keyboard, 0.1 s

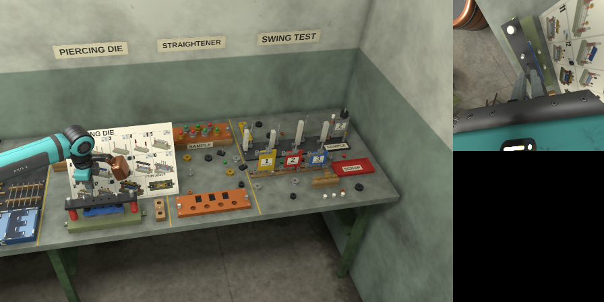R -454 1117 1032, 0 100 0, -3 0 100, 11. Base. Camera 1300, 2 67 75, 100 -3 0

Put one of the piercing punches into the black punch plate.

> d1 f3 x11
